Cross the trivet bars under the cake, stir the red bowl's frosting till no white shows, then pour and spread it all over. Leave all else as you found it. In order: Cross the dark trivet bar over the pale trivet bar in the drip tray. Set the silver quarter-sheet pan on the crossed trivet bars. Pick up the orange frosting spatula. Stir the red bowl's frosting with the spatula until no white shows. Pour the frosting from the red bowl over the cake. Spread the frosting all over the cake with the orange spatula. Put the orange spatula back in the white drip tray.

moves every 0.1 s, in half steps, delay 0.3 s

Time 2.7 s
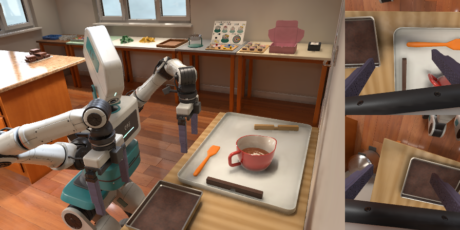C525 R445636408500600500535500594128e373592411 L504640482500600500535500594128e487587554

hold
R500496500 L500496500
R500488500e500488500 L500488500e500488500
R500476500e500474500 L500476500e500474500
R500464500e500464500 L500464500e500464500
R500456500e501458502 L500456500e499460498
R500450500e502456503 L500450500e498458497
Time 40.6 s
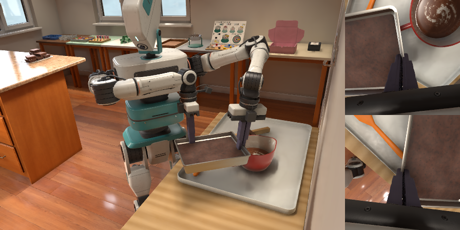C525 R507648494502599487517486402003e434581479 L552647477487599497598513517003e584569550

R501498502 L503498501 B500500536
B500500545
B500500553
R500498500 B500500561
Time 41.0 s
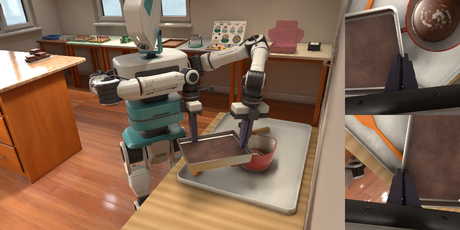C525 R512648496503599487523486404003e442581477 L558647483488599497597513522003e586569559

B500500567
L500498500 B500500572
L500498500 B500500575
B500500577
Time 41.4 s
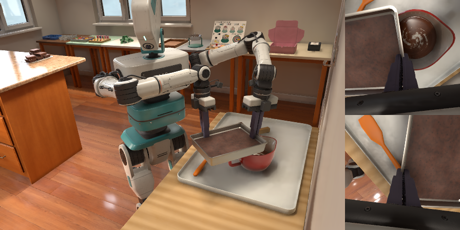C525 R529648508506599488542486410003e462581476 L577647504489599494590513541003e588569582

B500500578
B500500577
B500500574
B500500570
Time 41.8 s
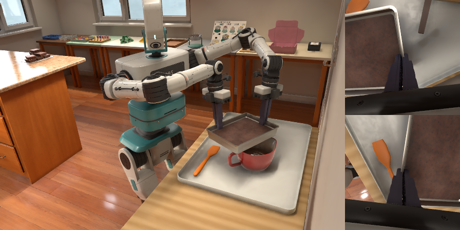C525 R543648524508599489559486421003e487581478 L590647529490599492580513559003e585569612

R499500498 B500500566
B500500559
B500500551
R498498497 B500500543
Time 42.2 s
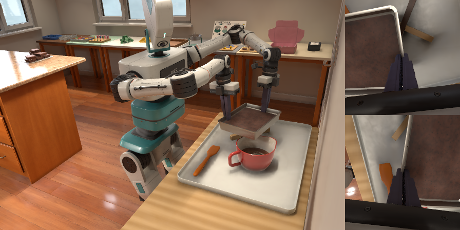C525 R554647543510599491576486436003e509581486 L599647559492599490564513575003e575569638

L499498496 B500500533
B500500523
B500500513
R499498496 L501498494
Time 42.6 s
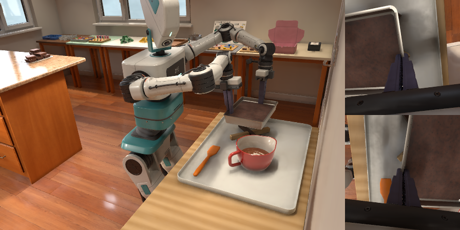C525 R559648558512599493585486449003e522581494 L601647582494599489552513585003e567569653

hold
hold
hold
hold
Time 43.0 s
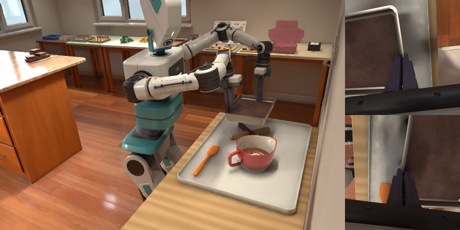C525 R559648560512599493586486451003e524581495 L601647584494599488550513586003e565569655

R500516500500500500500 L501514502500500500500
R501536502 L501534502
R503554501 L501554502
R504566499 L504566502498498501500
